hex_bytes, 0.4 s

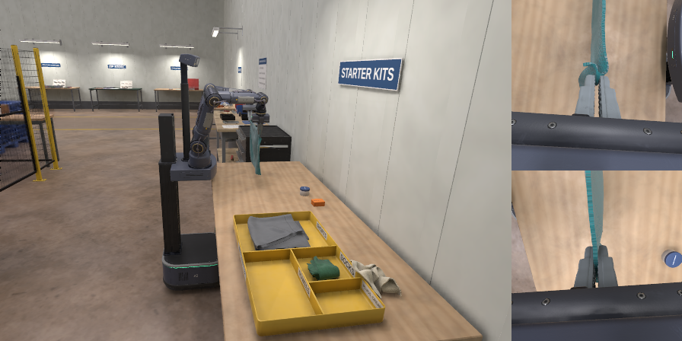R 35 387 2063, -2 98 17, 99 0 16, 3. L -34 372 2503, 9 82 -57, -99 0 -15, 5. Base. Camera 1594, 1 30 95, 100 -2 0

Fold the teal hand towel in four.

7F67F97FE800800800FFF80D80B800800800800EFF7083D67FA
